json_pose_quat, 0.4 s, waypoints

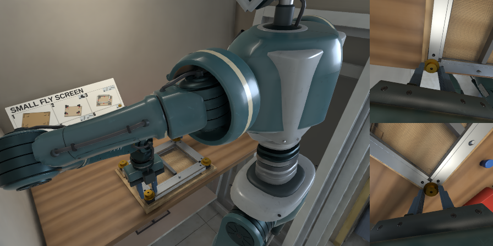R 426 -20 882, 0 0 -100, 72 69 0, 35. L 264 256 882, 0 0 -100, -22 -98 0, 35. Base. Camera -208 524 1479, 61 -58 -54, -71 -71 -4
{"right": {"position": [0.426, -0.020, 0.882], "rotation": [0.002, 0.394, 0.919, -0.001], "gripper": 0.035}, "left": {"position": [0.264, 0.256, 0.882], "rotation": [0.002, -0.994, 0.112, -0.002], "gripper": 0.035}, "base": [0.000, 0.000, 0.000]}

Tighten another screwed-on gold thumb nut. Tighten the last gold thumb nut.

{"right": {"rotation": [-0.002, -0.091, 0.996, 0.000]}, "left": {"position": [0.264, 0.255, 0.882], "rotation": [0.002, -0.927, -0.376, -0.001]}}
